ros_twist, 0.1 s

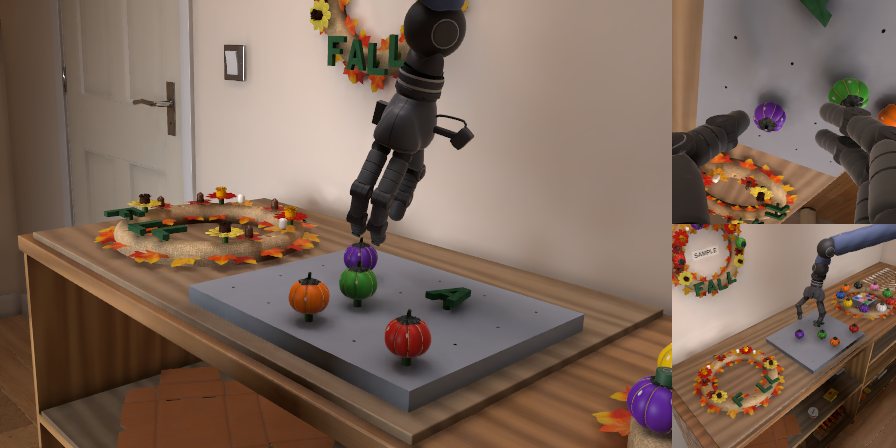R 728 -385 143, 8 25 -96, -100 -2 -9, 70, tips 0 -47 177, 15 45 178, -15 45 178. Camera -162 -802 372, 85 47 -24, 49 -87 3

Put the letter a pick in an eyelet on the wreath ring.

twist: {linear: {x: -0.033, y: -0.263, z: -0.072}, angular: {x: 0.24, y: 0.16, z: -0.77}}
gripper: {position: 0.070}
thumb: {thumb_x: 0.000, thumb_y: 0.000, thumb_z: 0.000}
index: {index_x: 0.000, index_y: 0.000, index_z: 0.000}
middle: {middle_x: 0.000, middle_y: 0.000, middle_z: 0.000}
